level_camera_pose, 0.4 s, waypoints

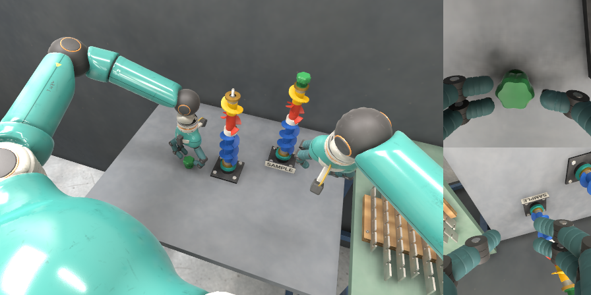R 223 483 416, 9 87 49, -88 -17 45, 33, tips 0 -25 145, 12 25 147, -12 24 146. L -83 736 644, -2 100 -1, 78 1 -63, 41, tips 0 30 130, 12 -29 131, -12 -28 131. Base. Camera 763, 2 72 69, 100 -3 0
R556621354509587549412483545033t500500500i500500500m500500500 L479684411498600499578501437041t500500500i500500500m500500500 B500500500

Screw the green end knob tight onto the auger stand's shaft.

L479686411499600499578501437041
